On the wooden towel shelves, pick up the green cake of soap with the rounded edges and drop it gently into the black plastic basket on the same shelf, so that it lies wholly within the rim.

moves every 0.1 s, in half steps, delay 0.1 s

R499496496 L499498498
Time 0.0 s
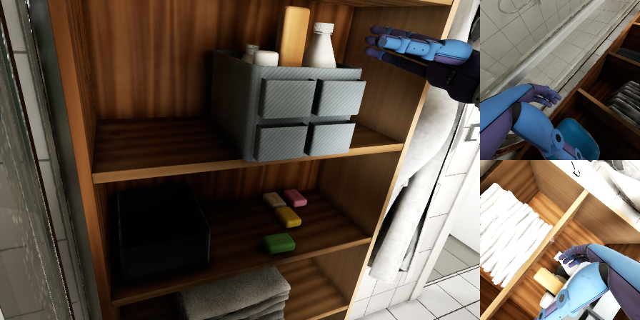C525 R552502366407482531532496595116t515473639i523611642m506611642r489611637e686555389 L482745310511484598596528494116t515527639i523389642m506389642r489389637e535707157

R497500497e495508505 L499502498
R498510499e484526517 L499510498e489510497
R496524501e476546525 L501524496e482520495
R497534503e473558528 L501534496e482530495
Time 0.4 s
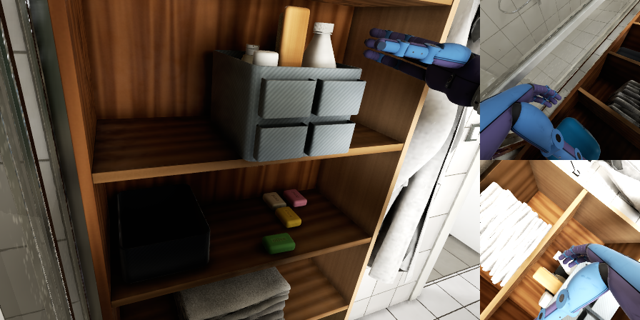C525 R552505367407483531532496595116t515473639i523611642m506611642r489611637e684560392 L483748310511484598596528494116t515527639i523389642m506389642r489389637e533709157

R496542501500500500500e473562528 L499542498e484536496
R498550499e475564528 L499548498500500500500e481540499
R497548497500500500500e477560523 L499548498e484540500
R499540496e479554521 L501542498e489538499
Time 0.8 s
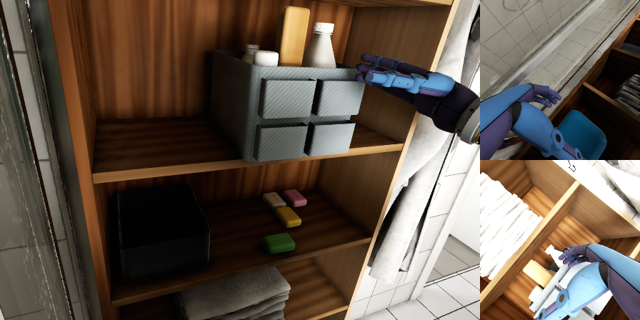C525 R551516368407483531532497595116t515473639i523611642m506611642r489611637e678574398 L483759309511485598596528494116t515527639i523389642m506389642r489389637e530717156

R497538497e480552518 L499538498499500498500e491536498
R497538497e480552518 L499540498e489538499
R497540497e480552518 L499542498500500500500e490540501
R497542497e482552518 L499542498e490540501
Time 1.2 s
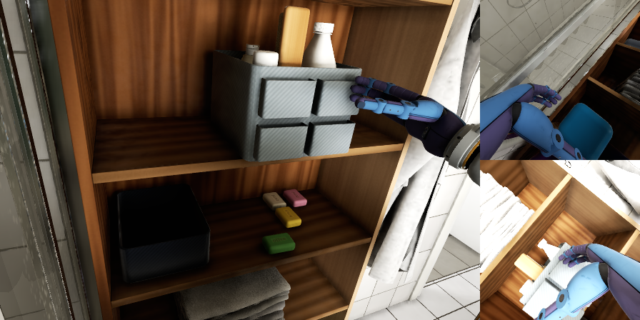C525 R551524368407483531532497595116t515473639i523611642m506611642r489611637e675582401 L483767309511485598596527494116t515527639i523389642m506389642r489389637e528723156

R499538496500500500500e482550518 L499538498e492538500
R499538496e482550518 L499538498e492538500
R499536496e482548516 L500536500e492538500
R499496496e500502500 L499498498
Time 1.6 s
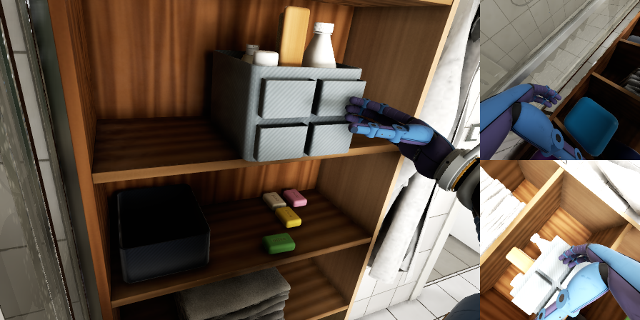C525 R551531368407483531532496595116t515473639i523611642m506611642r489612637e671592404 L483775309511485598596527494116t515527639i523389642m506389642r489389637e527731156

hold
hold
R498498499 L498500501
hold
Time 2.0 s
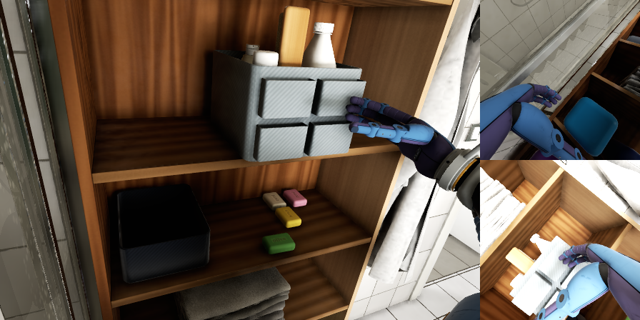C525 R551532368407483531532497595116t515473639i523611642m506611642r490612637e671592404 L483774309511485598596528494116t515527639i523389642m506389642r489388637e527731156

hold
hold
L499498498
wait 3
L503496503e494502500
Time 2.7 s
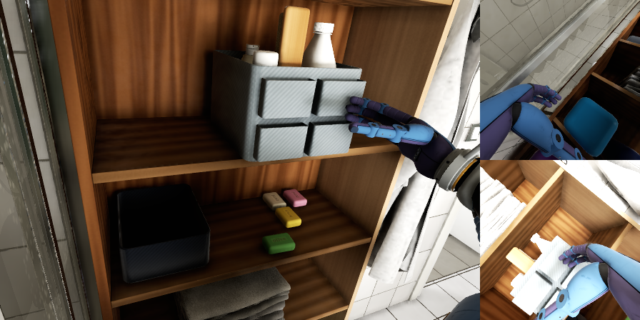C525 R551532368407483531532497595116t515473639i523611642m506611642r490612637e671592404 L483774309511485598596528494116t515527639i523389642m506389642r489388637e527731156

L507494509e486504502
L510486520e478506502
L509474531e468508505
L498500499500500500500e501502502
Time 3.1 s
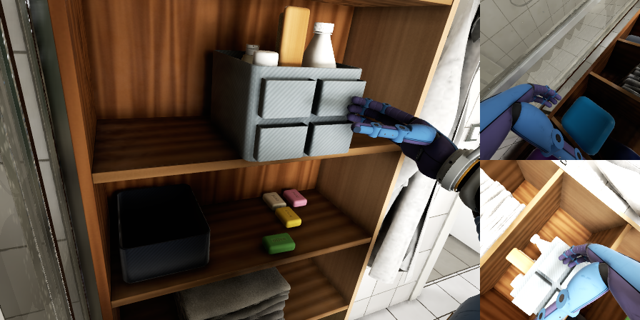C525 R552532368407483531532497595116t515473639i523611642m506611642r490612637e671592405 L486773311510485598596527494116t515527639i523389642m506389642r489389637e526731156

hold
R495496495 L492504494500500500500e502500501
L492504494e502500501
hold
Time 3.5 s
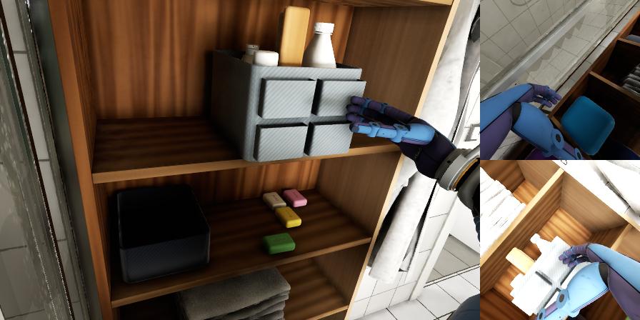C525 R551531368407483531532497595116t515473639i523611642m506611642r490612637e670591405 L485774311510485598596527494116t515527639i523389642m506389642r489388637e525732156

L499498498
L500496500e514502504
Le524502506
Le529502506
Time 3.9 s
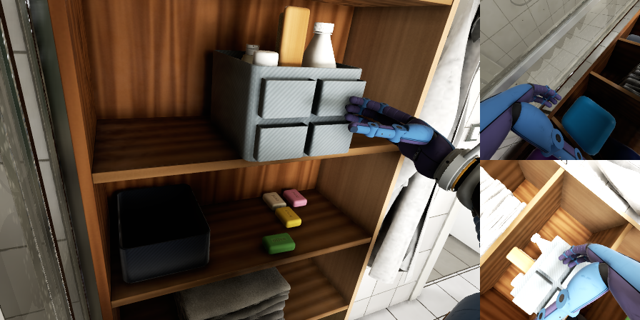C525 R550531368406483531532497595116t515473639i523611642m506611642r490612637e670591404 L485774311510485598596527494116t515527639i523389642m506389642r489388637e528732157

L501496498
L501496498
hold
hold
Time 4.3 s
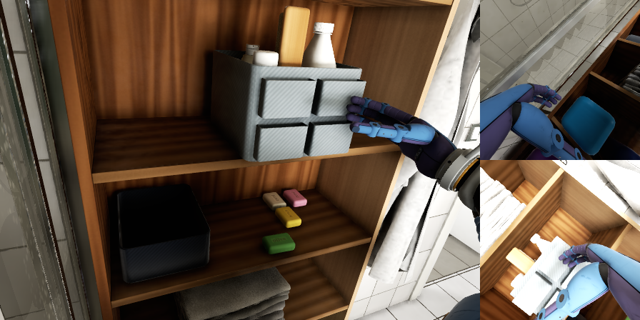C525 R551531368407483531532497595116t515473639i523611642m506611642r490612637e671592404 L485773311510485598596527494116t515527639i523389642m506389642r489388637e530732157

R497506497499498496500t500501500i500499500m500499500r500499500
R499514496498498492500t500504502i500496500m500496500r500496500
R501528496498496486500t500507502i500493500m500493500r500493500
R502542493496492480500t500509502i500491500m500490500r500490500
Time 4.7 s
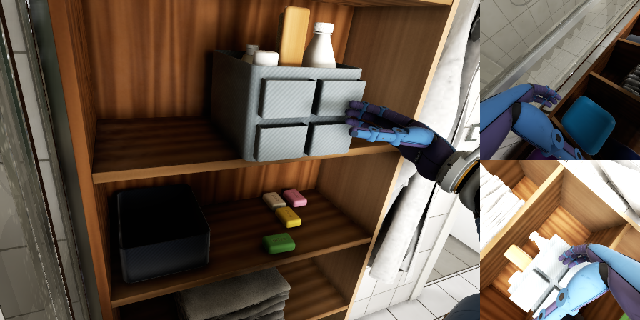C525 R551534368406487530531496595116t515476640i523608642m506608642r490609637e672593404 L485773311510485598596527494116t515527639i523389642m506389642r489388637e530732157

R505558495495490474500t500509501i500490500m500490500r500490500
R505566495494488471500i500490500m500490500r500490500
R503572497495486466500t500504502i500495500m500495500r500495500
R501574502495486466500t499503501i500496500m500496500r500496500
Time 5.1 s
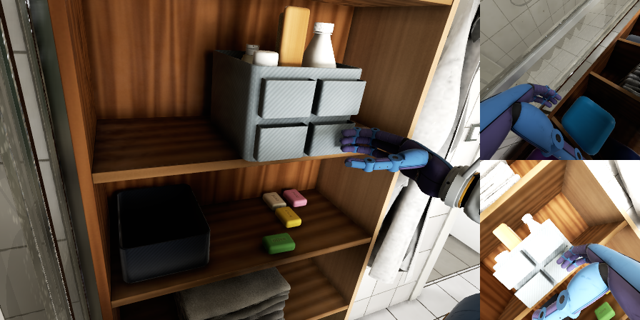C525 R552548367403506523523495597094t515486641i523595642m506595642r490595637e678598404 L485773311510485598596527494116t515527639i523389642m506389642r489388637e530732157

R498578507495488466500t500505502i500498500m500499500
R496578514497488466500t500515502i500490500m500494500r500499500
R492578523497486466500t500499501i500499500m500499500e534544495
R488580530498484465500t500498498e533544493
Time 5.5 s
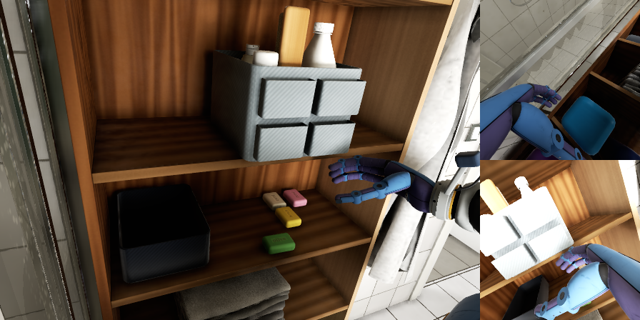C525 R552569370407534512511494599078t515496645i523588642m506590642r490593637e687608402 L485773311510485598596527494116t515527639i523389642m506389642r489388637e530732157

R482580540501484466500i500505500
R478580548501484468500
R474576555501484468500t500501499
R473572560502484470500
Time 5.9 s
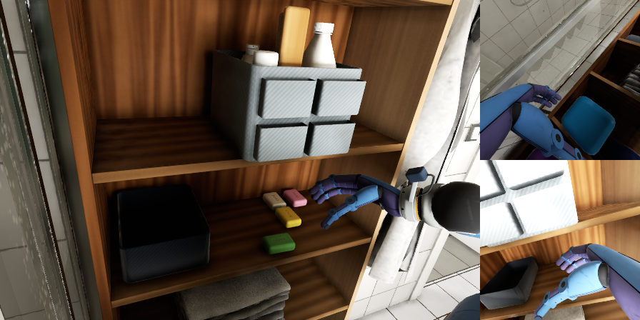C525 R548588380417555501497493600086t515491642i523592642m506592642r490593637e690618403 L485773311510485598596527494116t515527639i523389642m506389642r489388637e530732157

R471570560504484470500
R472570562504486472500
R471566558503486474500
R472562549504488476500e488518508
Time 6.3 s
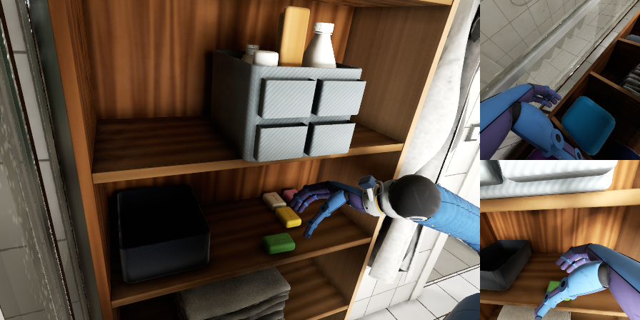C525 R543604393430571494484493598087t515491642i523592642m506592642r490593637e688626404 L485773311510485598596527494116t515527639i523389642m506389642r489388637e530731157

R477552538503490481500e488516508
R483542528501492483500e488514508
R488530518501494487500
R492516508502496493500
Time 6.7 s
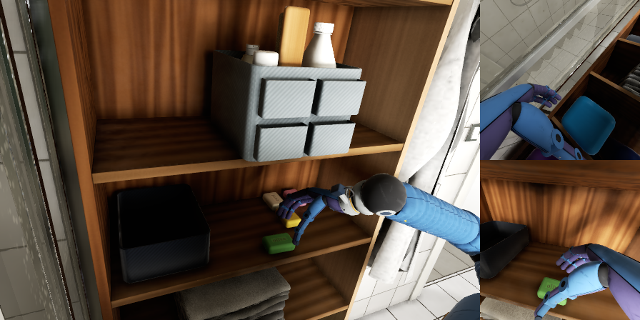C525 R540614399440579490477494597087t515491642i523592642m506592642r490593637e686628406 L485773311510485598596527494116t515527639i523389642m506389642r489388637e530732157

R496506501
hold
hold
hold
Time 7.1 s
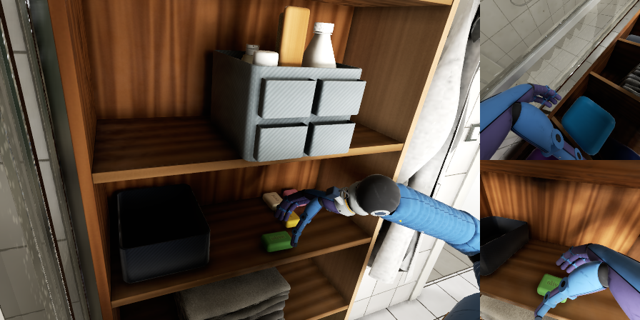C525 R540616400441580490475494597087t515491642i523592642m506592642r490593637e685629406 L485773311510485598596527494116t515527639i523389642m506389642r489388637e530732157

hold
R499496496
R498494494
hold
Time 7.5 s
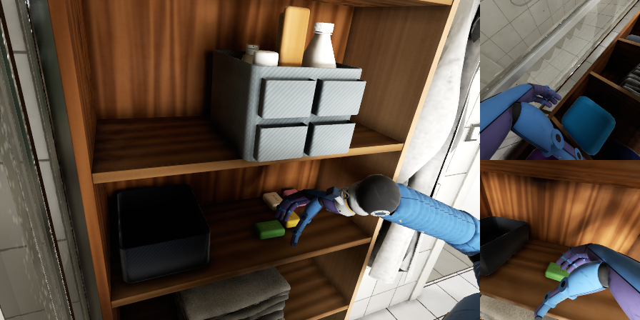C525 R539616400441580490476494597087t515491642i523592642m506592642r490593637e685628406 L485773311510485598596527494116t515527639i523389642m506389642r489388637e530732157

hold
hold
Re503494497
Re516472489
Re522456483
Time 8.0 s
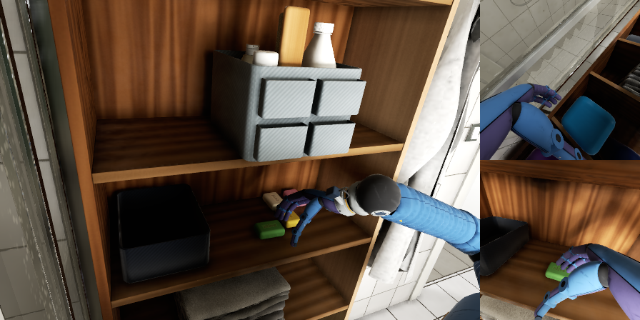C525 R539616400441580490476494597087t515491642i523592642m506592642r490593637e686626405 L485773311510485598596527494116t515527639i523389642m506389642r489388637e530732157

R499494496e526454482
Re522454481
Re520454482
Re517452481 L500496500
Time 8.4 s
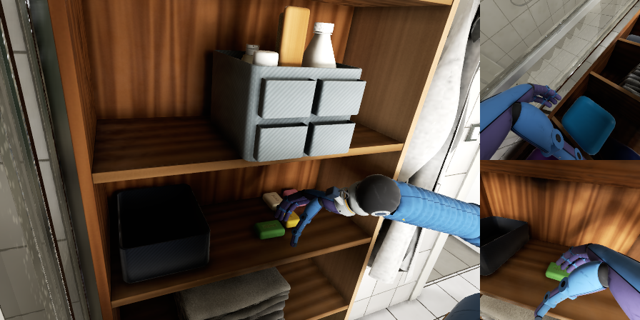C525 R539616400441580490475494597087t515491642i523592642m506592642r490593637e690618402 L485773311510485598596527494116t515527639i523389642m506389642r489388637e530732157

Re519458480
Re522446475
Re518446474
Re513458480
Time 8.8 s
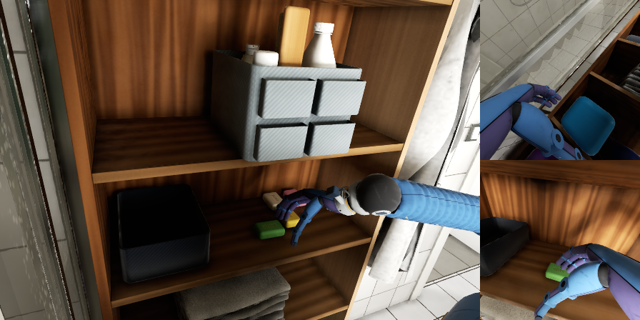C525 R539616400441580490476494597087t515491642i523592642m506592642r490593637e695606397 L485773311510485598596527494116t515527639i523389642m506389642r489388637e530732157

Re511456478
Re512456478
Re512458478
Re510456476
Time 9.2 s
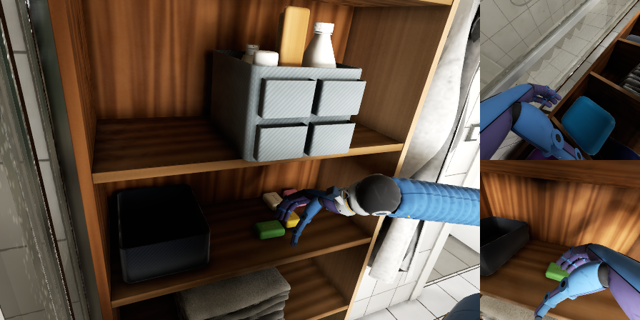C525 R539616400441580490475494597087t515491642i523592642m506592642r490593637e697596392 L485773311510485598596527494116t515527639i523389642m506389642r489388637e530732157

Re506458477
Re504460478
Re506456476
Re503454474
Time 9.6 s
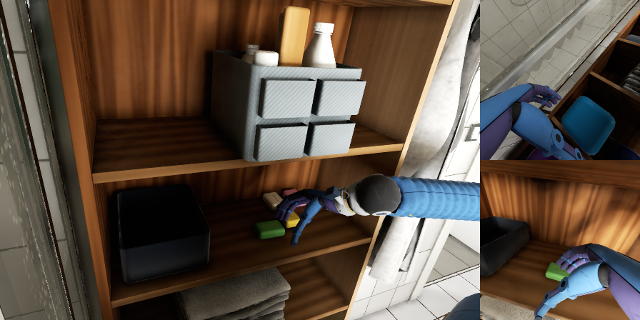C525 R539616400441580490475494597087t515491642i523592642m506592642r490593637e699589389 L485773311510485598596527494116t515527639i523389642m506389642r489388637e530732157

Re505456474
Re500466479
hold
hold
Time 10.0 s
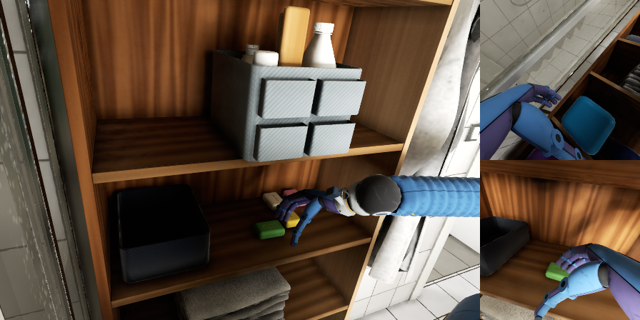C525 R539616400441580490475494597087t515491642i523592642m506592642r490593637e700580383 L485773311510485598596527494116t515527639i523389642m506389642r489388637e530732157

hold
R496498507t500501500i500498500m500498500r500498500
R492502517501498498500i500499500m500499500r500496500
R487506535505496496500t500510503i500494500m500497500r500497500
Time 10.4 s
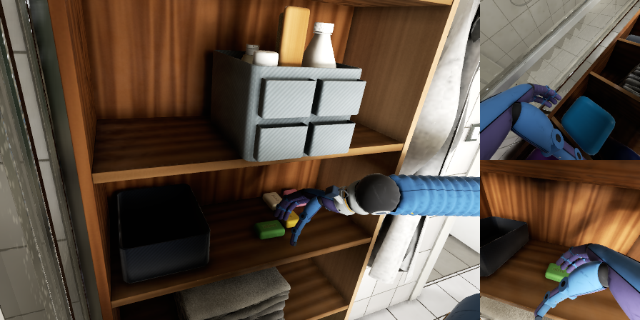C525 R539616402442581490475494597085t515491642i523591642m506591642r490591637e699580384 L485773311510485598596527494116t515527639i523389642m506389642r489388637e530732157

R483510549505494496500t500501500i500499500m500499500r500499500e482506516
R478520556505494495500t500502501i500498500m500499500e478504519
R478528556502494493500t500512502i500492499m500495499e473506522
R481534543500494492500t500499499i500500499m500499500e475508522
